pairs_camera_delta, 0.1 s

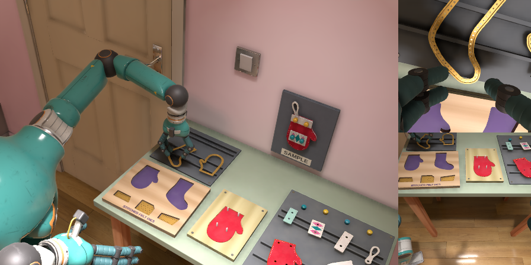R -195 229 913, 42 6 90, 85 32 -42, 126, tips 0 -75 146, 12 74 147, -12 74 147. L -80 69 1475, -5 77 64, 93 26 -25, 36, tips 0 29 145, 12 -24 146, -12 -24 146. Base. Camera 1053, 4 -77 -64

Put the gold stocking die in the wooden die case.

R: position x=+0 y=+0 z=+0 | L: position x=+7 y=-11 z=+15 rotation rx=-0.4 ry=+7.3 rz=+6.1 grip=-1 thumb thumb_x=+0 thumb_y=-2 thumb_z=+1 index index_x=+0 index_y=-1 index_z=+0 middle middle_x=+0 middle_y=-1 middle_z=+0
